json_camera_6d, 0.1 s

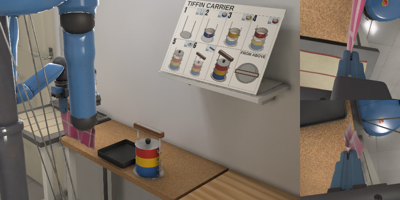R -267 95 1892, -1 94 34, -72 23 -66, 2. L -408 47 2026, 0 94 33, -71 23 -66, 2. Base. Camera 876, 0 -94 -34
{"right": {"position": [-0.267, 0.095, 1.892], "rotation": [0.697, 0.249, -0.672, -0.717, 0.231, -0.658], "gripper": 0.002}, "left": {"position": [-0.408, 0.047, 2.026], "rotation": [0.701, 0.240, -0.672, -0.714, 0.232, -0.661], "gripper": 0.002}, "base": [0.000, 0.000, 0.000]}

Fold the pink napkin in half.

{"right": {"position": [-0.267, 0.095, 1.891], "rotation": [0.697, 0.246, -0.674, -0.717, 0.230, -0.658], "gripper": 0.000}, "left": {"position": [-0.408, 0.047, 2.026], "rotation": [0.701, 0.243, -0.670, -0.713, 0.231, -0.662], "gripper": 0.005}, "base": [0.000, 0.000, 0.000]}
